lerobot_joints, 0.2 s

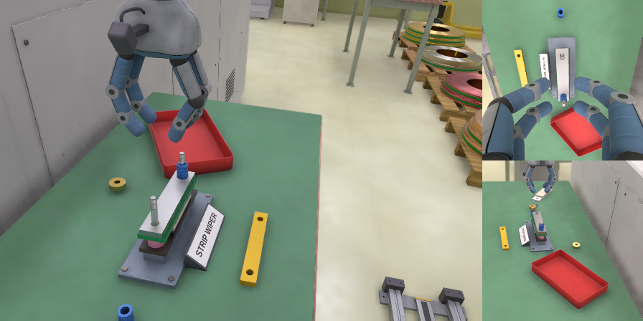R joints 27 16 108 1 56 -27, 744 -219 211, 1 1 -100, 100 -1 1, 30, tips 19 -23 147, 18 23 147, -18 23 146, -18 -23 147. Torso joints 340. Base. Camera 578 185 433, 12 -83 -54, -98 -19 6
{"j1.pos": 26.9, "j2.pos": 15.8, "j3.pos": 107.8, "j4.pos": 0.9, "j5.pos": 56.0, "j6.pos": -26.7, "grip.pos": 24, "thumb_x.pos": 18.5, "thumb_y.pos": -23.3, "thumb_z.pos": 146.6, "index_x.pos": 18.4, "index_y.pos": 23.1, "index_z.pos": 146.6, "middle_x.pos": -18.4, "middle_y.pos": 22.8, "middle_z.pos": 146.5, "ring_x.pos": -18.4, "ring_y.pos": -22.9, "ring_z.pos": 146.5, "t1.pos": 339.6, "forward.pos": 0.0, "left.pos": 0.0, "turn_left.pos": 0.0}

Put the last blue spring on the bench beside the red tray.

{"j1.pos": 32.2, "j2.pos": 19.3, "j3.pos": 103.4, "j4.pos": 0.5, "j5.pos": 56.9, "j6.pos": -31.8, "grip.pos": 24, "thumb_x.pos": 18.5, "thumb_y.pos": -23.4, "thumb_z.pos": 146.6, "index_x.pos": 18.4, "index_y.pos": 22.9, "index_z.pos": 146.6, "middle_x.pos": -18.4, "middle_y.pos": 23.1, "middle_z.pos": 146.5, "ring_x.pos": -18.4, "ring_y.pos": -23.2, "ring_z.pos": 146.6, "t1.pos": 339.6, "forward.pos": 0.0, "left.pos": 0.0, "turn_left.pos": 0.0}
